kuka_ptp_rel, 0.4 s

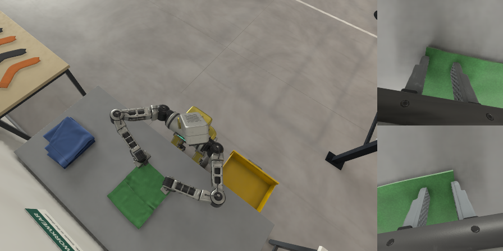R joints 107 40 -103 118 100 -83 -10, 372 -129 817, 0 0 -100, -100 7 0, 34. L joints 103 38 -99 113 99 -85 -21, 392 119 817, 0 0 -100, 100 -7 0, 34. Torso joints 241. Base. Camera 507 267 2217, -37 -21 -91, -61 79 6

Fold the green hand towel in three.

R: PTP_REL {A1 -0.57, A2 0.05, A3 -0.20, A4 -0.06, A5 -0.48, A6 0.45, A7 -0.08}
L: PTP_REL {A1 -0.82, A2 -0.14, A3 -0.33, A4 -0.29, A5 -0.62, A6 0.45, A7 -0.15}
